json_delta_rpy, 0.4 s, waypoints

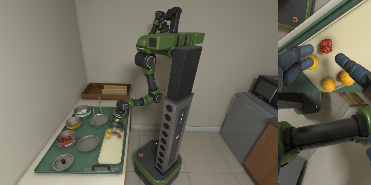R 276 -198 1513, 0 0 -100, 100 0 0, 126, tips 0 -75 146, 12 74 147, -12 74 147. L 82 469 902, 2 -10 -99, -16 98 -10, 32, tips 0 25 146, 12 -25 146, -12 -24 147. Base. Camera -605 895 1697, 65 -59 -48, -66 -75 3

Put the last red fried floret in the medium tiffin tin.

{"right": {"position": {"x": -0.1, "y": 0.5, "z": 0.1}, "rotation": {"roll": 0.0, "pitch": -0.1, "yaw": 0.0}}, "left": {"position": {"x": -0.6, "y": -0.3, "z": -5.5}, "rotation": {"roll": 0.0, "pitch": 0.1, "yaw": 0.3}, "thumb": {"thumb_x": 0.0, "thumb_y": 0.5, "thumb_z": 0.1}, "index": {"index_x": 0.0, "index_y": -0.5, "index_z": 0.9}, "middle": {"middle_x": 0.0, "middle_y": 0.2, "middle_z": 0.0}}}
